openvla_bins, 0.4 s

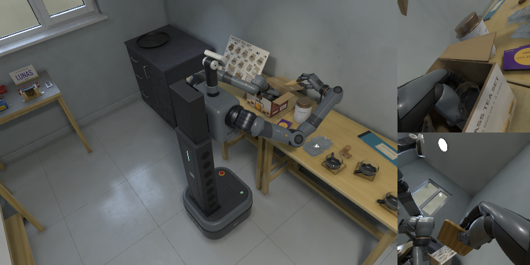R 605 -304 1682, -56 -14 82, -38 -84 -40, 2, tips 17 37 123, 24 56 124, 6 55 124, -14 43 56. L 513 -203 1934, 10 67 73, -99 16 0, 71, tips 17 13 122, 29 -105 124, 6 -43 75, -13 -40 67. Base. Camera 2055, -11 -71 -69

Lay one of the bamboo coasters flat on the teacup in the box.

128 128 128 128 128 128 0 128 128 128 128 128 128 128 128 128 128 128 128 127 120 120 128 128 128 186 128 128 128 128 128 128 128 128 128 128 128 128 128 128 128
